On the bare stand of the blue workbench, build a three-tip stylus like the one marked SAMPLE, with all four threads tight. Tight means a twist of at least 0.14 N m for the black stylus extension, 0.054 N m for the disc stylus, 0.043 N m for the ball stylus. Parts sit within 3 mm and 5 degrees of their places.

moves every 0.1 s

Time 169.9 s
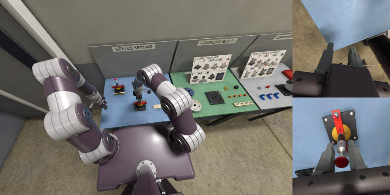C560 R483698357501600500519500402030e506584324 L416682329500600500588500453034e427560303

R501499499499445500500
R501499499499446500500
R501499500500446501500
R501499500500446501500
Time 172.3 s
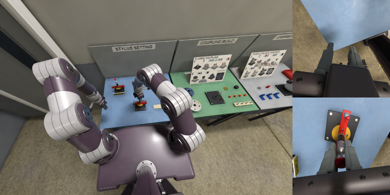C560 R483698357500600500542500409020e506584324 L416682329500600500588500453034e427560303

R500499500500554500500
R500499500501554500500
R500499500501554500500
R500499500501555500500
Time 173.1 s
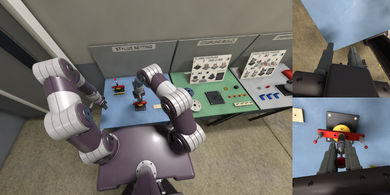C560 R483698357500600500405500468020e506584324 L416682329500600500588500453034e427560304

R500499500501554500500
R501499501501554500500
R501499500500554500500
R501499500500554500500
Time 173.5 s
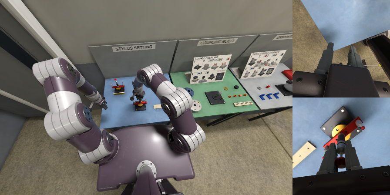C560 R484698358500600500413500549020e506584324 L416682329500600501588500453034e427560304

R501499500500554500500
R501499500500554500500
R501499500500554500500
R501499500500554499500
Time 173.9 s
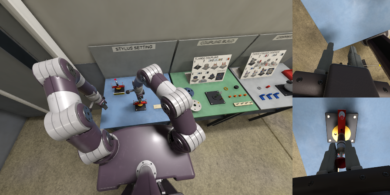C560 R483698358500600500478500597020e506584324 L416682329500600501588500453034e427560304

R501499500500554499500
R501499500501554500500
R501498500501554500500
R501498500501550500515
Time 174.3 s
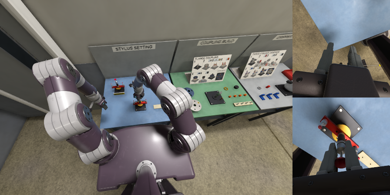C560 R483698357500600500556500583020e506584324 L416682329500600500588500453034e427560304

R501498500501531500510
R502499499500511500500
hold
R501499498500496500500
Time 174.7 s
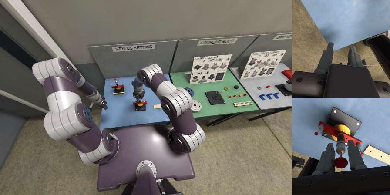C560 R483698358500600500570500571030e506584324 L416682329500600500588500453034e427560303

R501499499500476500500
R501499499500456500500
R501500499500447500500
R501500499500446500500
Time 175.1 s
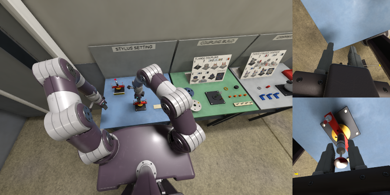C560 R483698358500600500512500599030e506584324 L416682329500600500588500453034e427560303

R501499499500446500500
R501499499499446500500
R502499499499446500500
R502499499500446501500
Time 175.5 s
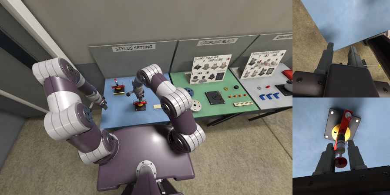C560 R484698358500600500434500575030e506584324 L416682329500600500588500453034e427560303

R501499499500446501500
R501499499499446500500
R501499499499446500500
R501499499500446500500
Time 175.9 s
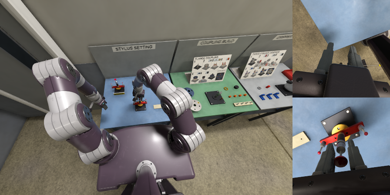C560 R483698358500600500400500502030e506584324 L416682329500600500588500453034e427560303

R501499499500446500500
R501499499500446500500
R501499499500446500500
R501499499500445500500
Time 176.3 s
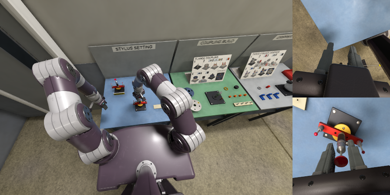C560 R483698358500600501432501427030e506584324 L416682329500600500588500453034e427560303

R501499499499446500500
R501499499499446500500
R501500499500446500500
R501499499500447500500
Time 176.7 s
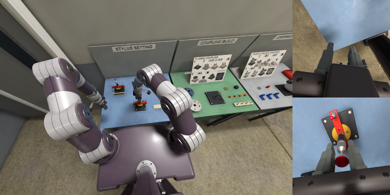C560 R483698357501600500509500400030e506584324 L416682329500600500588500453034e427560303

R502499499500446500500
R502499499500446501500
R501499499500446501500
R501499499500446500500
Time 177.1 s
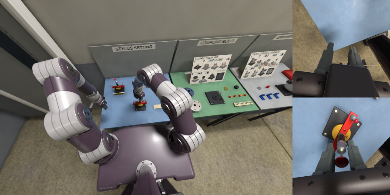C560 R483698357500600500580500440030e506584324 L416682329500600500588500453034e427560303

R501499499500446500500
R501499499500446500500
R501499499500446500500
R501499499500450500500
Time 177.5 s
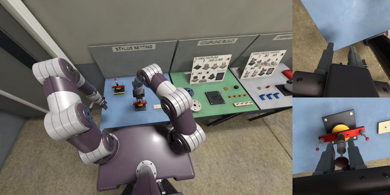C560 R483698357501600500598499518030e506584324 L416682329500600500588500453034e427560303

R501499499500469500500
hold
hold
hold
R501500499500500500470
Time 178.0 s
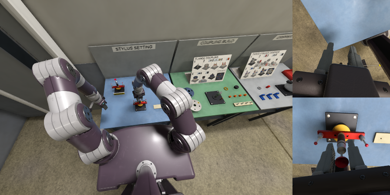C560 R483698357501600501593499536030e506584324 L416682329500600500588500453034e427560303

hold
R501499499
hold
R501499499500513500500
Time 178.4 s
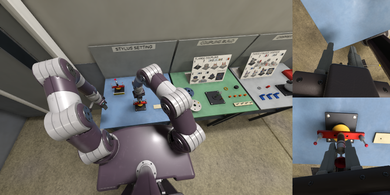C560 R483698357501600500593499536020e506584324 L416682329500600500588500453034e427560303

R501499499500535500500
R501499499500549500500
R500499499501553500500
R500499499501554500500
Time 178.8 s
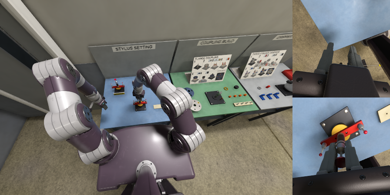C560 R484698357501600500595500470020e506584324 L416682329500600500588500453034e427560303

R500499499501554500500
R500499499501553500500
R500499500500554500500
R500499500501555500500
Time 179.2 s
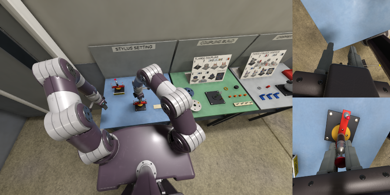C560 R483698357500600500542500409020e506584324 L416682329500600500588500453034e427560303

R500499500501555500500
R500499500501554500500
R500499500501554500500
R500499500501554500500
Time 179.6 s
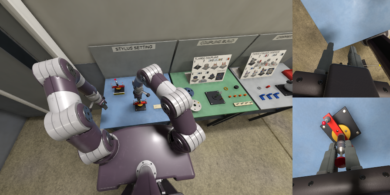C560 R483698357500600500461500408020e506584324 L416682329500600500588500453034e427560304

R500499500501554500500
R500499500501554500500
R500499500501554499500
R501499500501554499500
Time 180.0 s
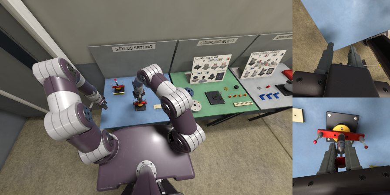C560 R483698357500600500405500468020e506584324 L416682329500600500588500453034e427560304

R501499500501554500500
R501499500500554500500
R501499500500554500500
R501499500500555500500
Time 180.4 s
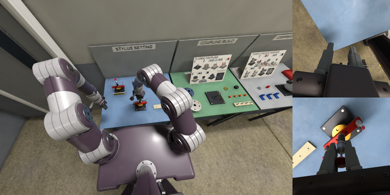C560 R484698358500600500413500549020e506584324 L416682329500600501588500453034e427560304

R501498500500554500500
R501498500500554500500
R501498500501554500500
R501498500501554499500
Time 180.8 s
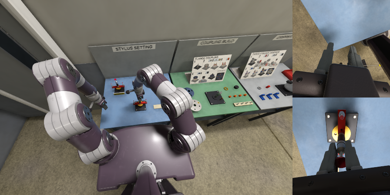C560 R484698357500600500477500597020e506584324 L416682329500600500588500453034e427560304

R501498500500555500500
R501498500501554500500
R501498500501554500500
R501498500501541500515
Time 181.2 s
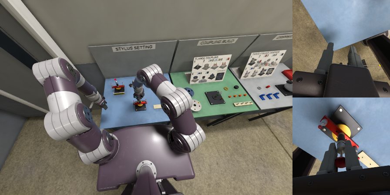C560 R483698357500600500557500582020e506584324 L416682329500600500588500453034e427560303

R501498500501520500510
hold
hold
R501500498500487500500
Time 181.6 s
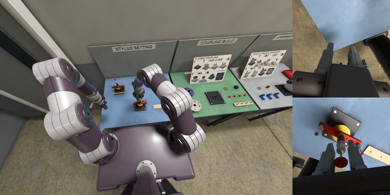C560 R483698358500600500571500571030e506584324 L416682329500600500588500453034e427560303

R501499498500465500500
R501499499500451500500
R501499499499447500500
R502499499499446500500
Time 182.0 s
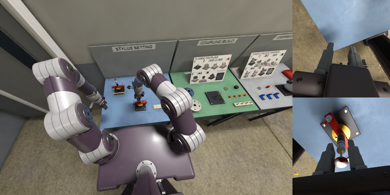C560 R483698358500600500512500599030e506584324 L416682329500600500588500453034e427560303

R502500499500445500500
R501500499500446500500
R501499499499446500500
R501499499499446500500
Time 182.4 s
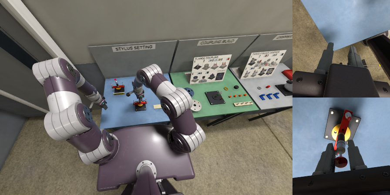C560 R483698358501600500434500576030e506584324 L416682329500600500588500453034e427560303

R501499499500445501500
R501499499500446501500
R502499499500446500500
R501499499499447500500
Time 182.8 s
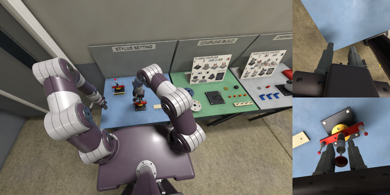C560 R484698357500600501400500501030e506584324 L416682329500600500588500453034e427560303

R501499499499446500500
R501499499500446500500
R501499499500446500500
R501499499500446500500
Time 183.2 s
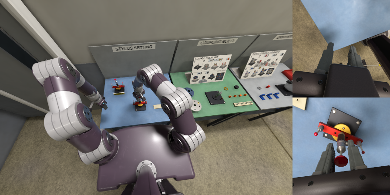C560 R483698357500600500432500426030e506584324 L416682329500600500588500453034e427560303

R501499499500447500500
R501499499500446500500
R501499499500445500500
R502500499500445500500
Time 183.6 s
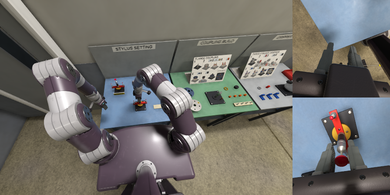C560 R483698358500600500509500400030e506584324 L416682329500600500588500453034e427560303

R502499499499446500500
R501499499499446500500
R501499499500446500500
R501499499500446501500
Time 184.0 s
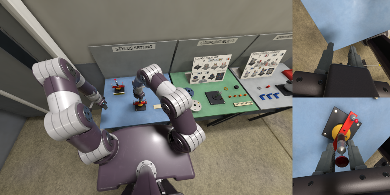C560 R483698357501600500580499440030e506584324 L416682329500600500588500453034e427560303

R501499499500446501500
R501499499500445500500
R501499499500446500500
R501499500500458500500
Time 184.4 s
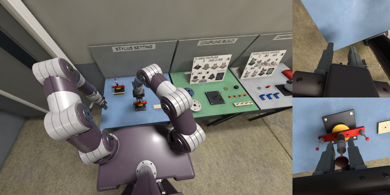C560 R483698357501600500598499520030e506584324 L416682329500600500588500453034e427560303

R501499499500481500500
R501499499
hold
hold
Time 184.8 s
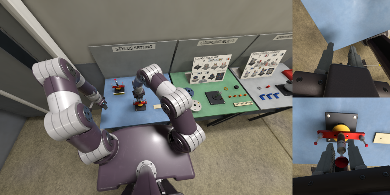C560 R483698358501600500593499536030e506584324 L416682329500600500588500453034e427560303

R501500499500500501470
hold
R501499499500500500500
hold
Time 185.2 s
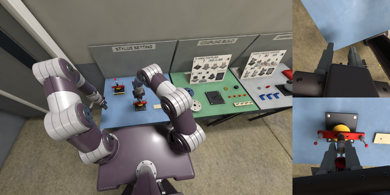C560 R483698358500600500593500536020e506584324 L416682329500600500588500453034e427560303

R501499499500513500500
R501499499500534500500
R501499499501548500500
R501499499501553500500
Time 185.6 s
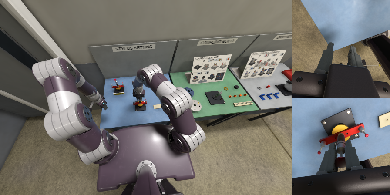C560 R483698358500600500598500482020e506584324 L416682329500600500588500453034e427560303

R501499499500554500500
R500499499500553500500
R500499499500552500500
R500499499500553500500
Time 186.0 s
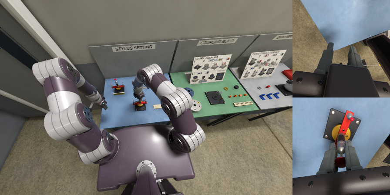C560 R483698358500600500554500416020e506584324 L416682329500600500588500453034e427560303

R500499499501553499500
R500499499501553499500
R500499500500554500500
R499499500500554500500
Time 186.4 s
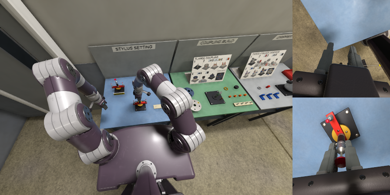C560 R484698357500600500474500403020e506584324 L416682329500600501588500453034e427560304

R499499500501553500500
R500499500501553500500
R501499499500554500500
R502499499500554500500
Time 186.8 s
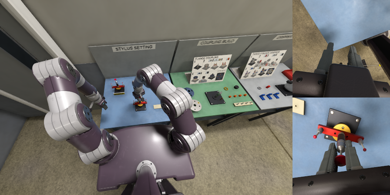C560 R483698358500600500412500452021e506584324 L416682329500600500588500453034e427560303

R502499498500554500500
R501499498501555500500
R500499499501555500500
R500499499500554500500
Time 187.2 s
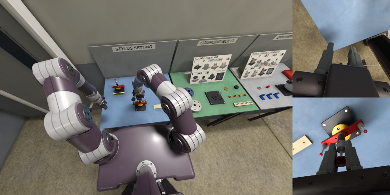C560 R483698358500600500405500532020e506584324 L416682329500600501588500453034e427560303

R500499499500542500515
R500499500501520500509
hold
hold
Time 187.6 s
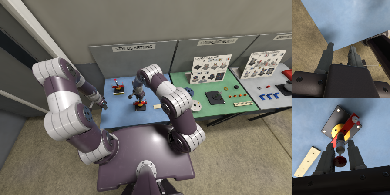C560 R483698358501600500418500557029e506584324 L416682329500600500588500453034e427560303

hold
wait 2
R501489499500496500500
R501478499500492500500
R502470499500489500500
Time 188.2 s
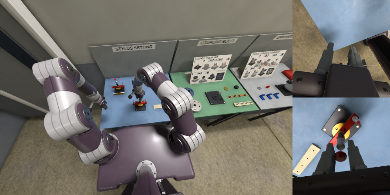C560 R483693358500600501414500552029e507580322 L416682329500600500588500453034e427560303

R505466497500486500509
R518472493499485500500
R533482488499485500516
R541489484500485500500
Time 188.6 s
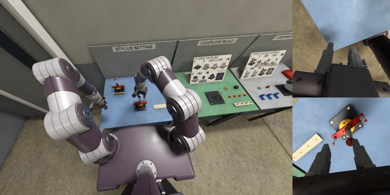C560 R491682355500600501405500532047e513569319 L416682329500600500588500453034e427560304

R544492483500486500509
R544493483499487500500
R542493483499488499504
R533495486499490499500
